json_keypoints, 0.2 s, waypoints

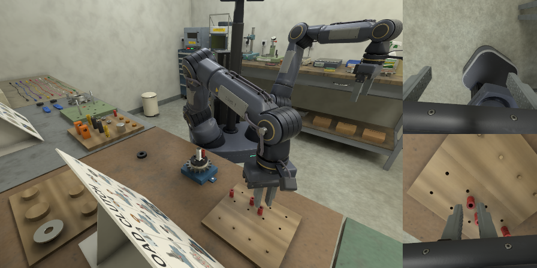R 575 -97 63, 0 0 -100, -4 -100 0, 20. L 272 420 221, 0 0 -100, 48 -88 0, 110. Base. Camera 893 -303 464, -86 13 -49, 15 99 -1
{"right": {"points": [575.1, -96.9, 182.8, 576.2, -76.6, 62.9, 574.6, -116.5, 62.7]}, "left": {"points": [271.4, 419.8, 341.2, 303.0, 363.1, 221.1, 240.5, 477.1, 221.3]}, "base": [0.0, 0.0, 0.000]}

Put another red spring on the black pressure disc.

{"right": {"points": [574.9, -97.2, 179.0, 576.2, -76.9, 59.1, 574.5, -116.8, 59.0]}, "left": {"points": [271.6, 419.7, 341.1, 303.2, 363.1, 221.0, 240.7, 477.1, 221.2]}}
